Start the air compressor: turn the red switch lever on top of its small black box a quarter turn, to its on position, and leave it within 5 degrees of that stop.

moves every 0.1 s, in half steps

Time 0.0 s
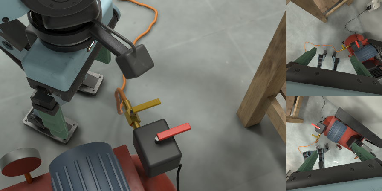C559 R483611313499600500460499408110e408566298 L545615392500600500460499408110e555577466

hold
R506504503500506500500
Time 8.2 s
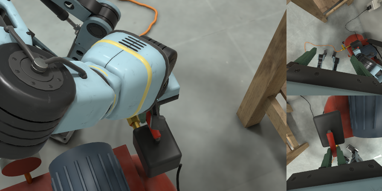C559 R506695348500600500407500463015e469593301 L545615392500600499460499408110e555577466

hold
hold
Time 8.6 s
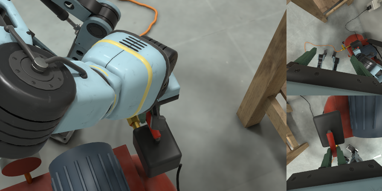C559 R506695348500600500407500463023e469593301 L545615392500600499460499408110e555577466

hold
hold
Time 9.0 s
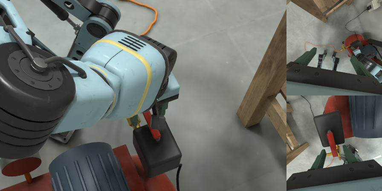C559 R506695348500600500407500462060e469592301 L545615392500600500460500408110e555577466

R500476500500500500531
R498454502
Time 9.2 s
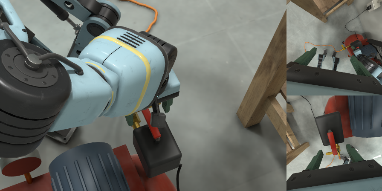C559 R506692348500600500407500462081e468591300 L545615392500600500460500408110e555577466

R496430502500500500531
R492412503
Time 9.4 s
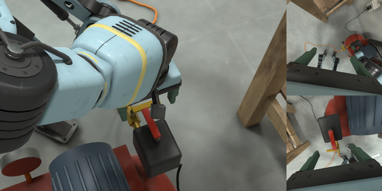C559 R506683348501600500407501462105e465586300 L545615392500600500460499408110e555577466

R486404505500500502511e461450492
R481414508
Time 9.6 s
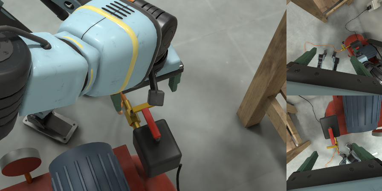C559 R504672349500600500407500462110e461580299 L545615392500600499460499408110e555577466

R479432508
R483454508
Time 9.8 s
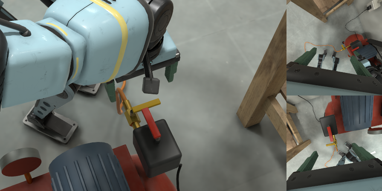C559 R502665350500600500407500462110e457576298 L545615392500600499460499408110e555577466

R490474505
R494488503
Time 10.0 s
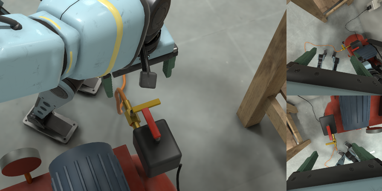C559 R501663350500600500407500462110e456575298 L545615392500600500460499408110e555577466

hold
hold
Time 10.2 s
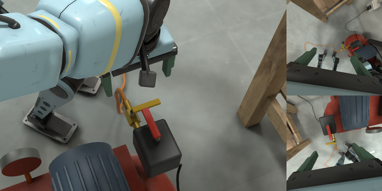C559 R501663350500600500407500462110e455574298 L545615392500600500460499408110e555577466

hold
hold
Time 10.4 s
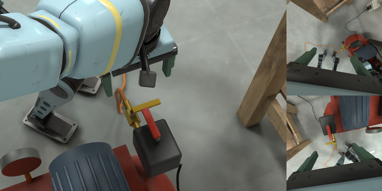C559 R501663350500600500407500462110e455574298 L545615392500600500460499408110e555577466

hold
hold
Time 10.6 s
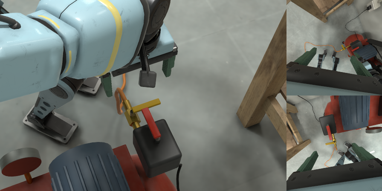C559 R501663350500600500407500462110e455574298 L545615392500600500460500408110e555577466

hold
hold
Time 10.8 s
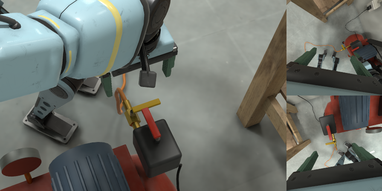C559 R501663350500600500407500462110e455574298 L545615392500600500460499408110e555577466

hold
hold
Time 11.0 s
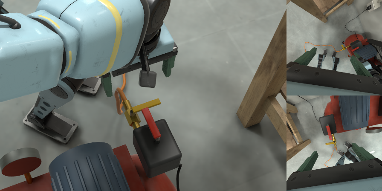C559 R501663350500600500407500462110e455574298 L545615392500600500460500408110e555577466

hold
hold
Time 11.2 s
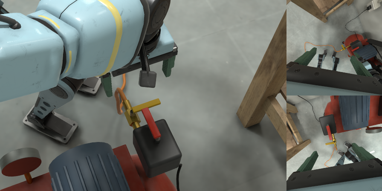C559 R501663350500600500407500462110e455574298 L545615392500600500460500408110e555577466

hold
hold
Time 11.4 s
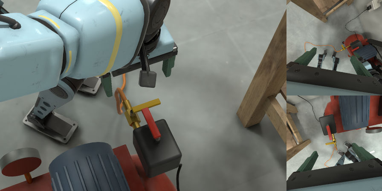C559 R501663350500600500407500462110e455574298 L545615392500600500460499408110e555577466

hold
hold
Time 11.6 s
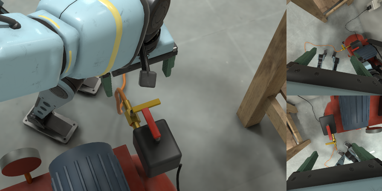C559 R501663350500600500407500462110e455574298 L545615392500600500460500408110e555577466

hold
hold
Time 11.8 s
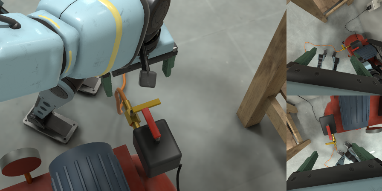C559 R501663350500600500407500462110e455574298 L545615392500600500460499408110e555577466

hold
hold
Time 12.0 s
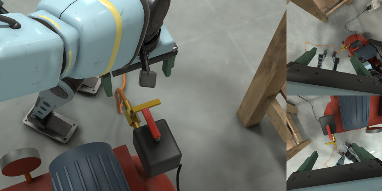C559 R501663350500600500407500462110e455574298 L545615392500600500460500408110e555577466

hold
hold
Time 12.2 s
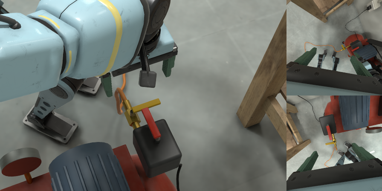C559 R501663350500600500407500462110e455574298 L545615392500600500460499408110e555577466

hold
hold
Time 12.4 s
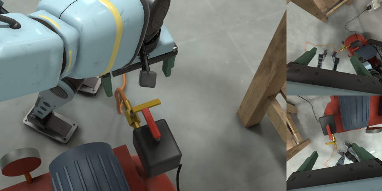C559 R501663350500600500407500462110e455574298 L545615392500600500460499408110e555577466

done
